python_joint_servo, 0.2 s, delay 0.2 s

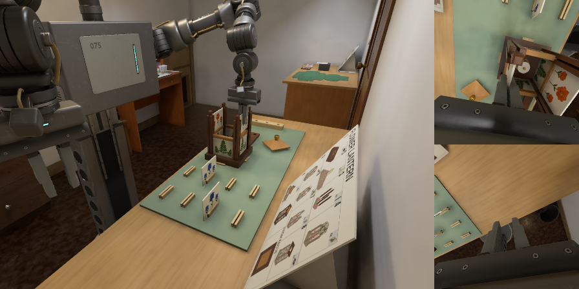R joints 131 47 -127 107 -78 24 -27, 491 -390 1086, 0 0 -100, -18 -98 0, 22. L joints 115 31 -123 114 -64 12 -96, 488 241 979, -1 0 -100, -100 -8 1, 2. Torso joints 745. Base. Camera 866 -509 1312, -49 74 -46, 84 55 -1
right.servo_j([2.294, 0.828, -2.224, 1.860, -1.354, 0.419, -0.471])
right.gripper.move(0.022)
left.servo_j([2.007, 0.540, -2.148, 1.983, -1.117, 0.212, -1.675])
left.gripper.move(0.002)
torso.move(0.745)
base.move(0.000, 0.000, 0.000)

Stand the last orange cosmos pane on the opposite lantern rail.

right.servo_j([2.293, 0.827, -2.225, 1.858, -1.354, 0.420, -0.472])
left.servo_j([1.983, 0.540, -2.152, 1.982, -1.107, 0.187, -1.675])
left.gripper.move(0.000)
